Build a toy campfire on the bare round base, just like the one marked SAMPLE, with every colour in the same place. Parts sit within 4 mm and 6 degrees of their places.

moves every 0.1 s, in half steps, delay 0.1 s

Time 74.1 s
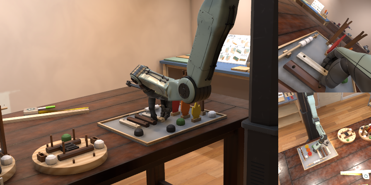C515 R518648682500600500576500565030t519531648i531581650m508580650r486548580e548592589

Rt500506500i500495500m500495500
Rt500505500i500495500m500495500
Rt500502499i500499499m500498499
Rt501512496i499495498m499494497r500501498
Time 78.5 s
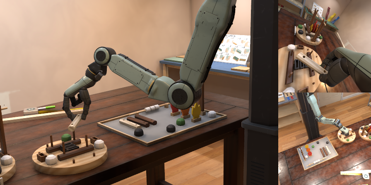C515 R435619608501600500400501503019t519536648i531575650m509575650r487552567e538592575

R455492459500464502500
R457494461500464500500
R464494466498466500500
R470496474498466500500
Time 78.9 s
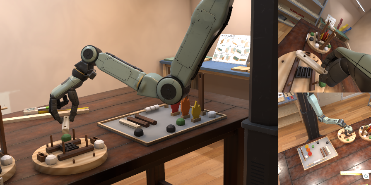C515 R424618599501600500403501475019t520536648i530575650m508574649r487552567e528588578

R474498478498464500500
R474504476498466502500
R462512467500468502500
R459522463500470500500
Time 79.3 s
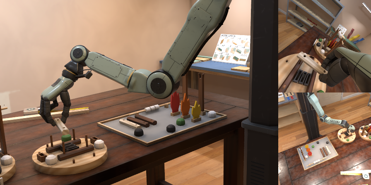C515 R418619593500600500413500450019t520536648i530575650m508574649r487552567e519583580

R472526474498476500500t502524492
R487524489498484500500
R498512498500492502500
hold
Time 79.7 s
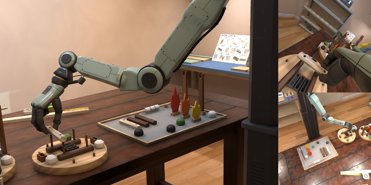C515 R412624588501600500423500437019t520536648i530575650m508574649r487552567e512578581

hold
hold
Rt501524492r499499504
hold
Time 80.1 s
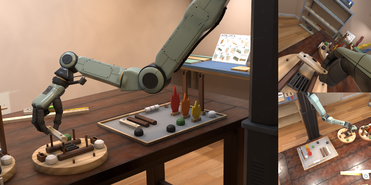C515 R412624588500600500423500436019t520536648i530575650m508574649r487552567e512578581

Rr500498503
Rt502524492i499488496r500498502
Rr500498501
Rr500498502
hold
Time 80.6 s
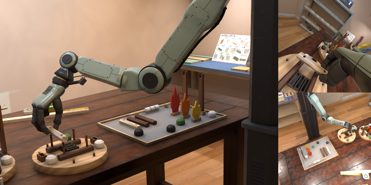C515 R413624589500600500423500436019t520536648i530575650m508574649r486549572e512578581

hold
hold
R500506498498498500500
R500512496496496500500
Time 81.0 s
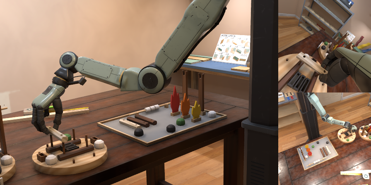C515 R412624588500600500423500436019t520536648i531575650m508574649r486548573e512578581

R502516498
R500514500500498502500
R500508500
hold
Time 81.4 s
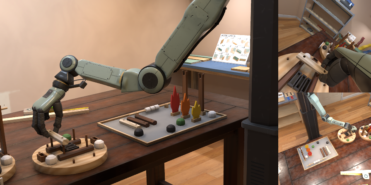C515 R412627588499600499424499435019t520536648i531575650m508574650r486548573e512578581

hold
R500516500
R500532500
R502538500
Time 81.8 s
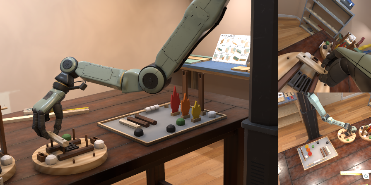C515 R412630588499600499424499435019t520536648i531575650m508574650r486548573e512578581

R502536500
R500528500
R500518500
hold
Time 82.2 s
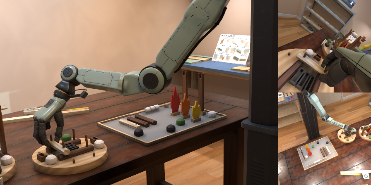C515 R412637588499600499424499435019t520536648i531575650m508574650r486548573e513579581

R500502500
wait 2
Rt501518494i499491497m499491496r500498501
Rt500506499i500497499m500497499r500499500
Rt500499500i500501500m500501500r500501500
hold
Ri500501500m500501500r500501500
Rt500500499i500501500
Rt500498500i500503500m500503500
Rt500496500i500504500m500504500
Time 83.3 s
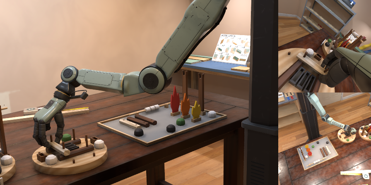C515 R412638588499600499424498435024t520534648i531577650m508576650r486548573e513579581

Ri500503500
hold
R500498500
R500492500
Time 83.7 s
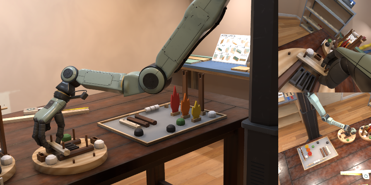C515 R412638588499600499424498435031t519530648i531580650m508580650r486548573e513579581

R500484500t500501500m500501500r500500503
R500476500r500500504
R502468500i500501500r500500505
R504446504
